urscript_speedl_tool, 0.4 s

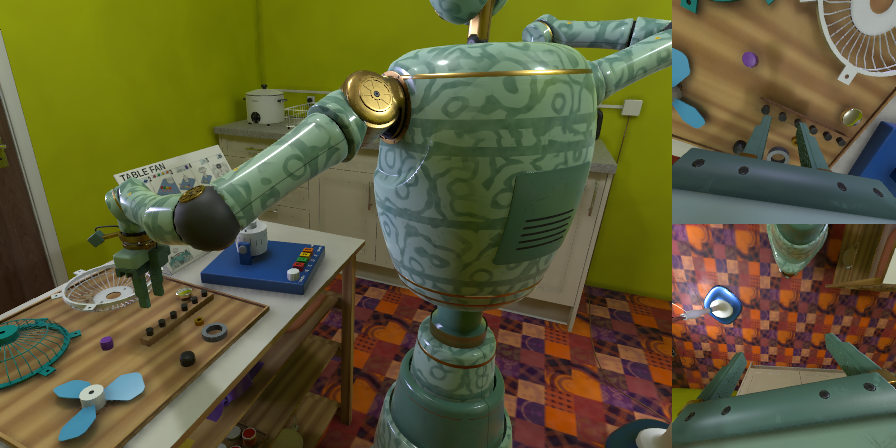R 529 171 1195, -1 100 0, -99 -1 13, 110. L -383 478 757, 1 100 1, 22 -1 98, 36. Base. Camera 573, 0 38 92, 100 0 0

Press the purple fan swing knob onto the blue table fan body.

speedl(in_tool([0.000, 0.000, 0.000, 0.00, 0.00, 0.00]), a=5) # right
rq_move(0) # right
speedl(in_tool([0.144, -0.146, 0.037, 0.00, 0.00, 0.00]), a=5) # left
rq_move(171) # left
set_base([0.000, 0.000, 0.000])
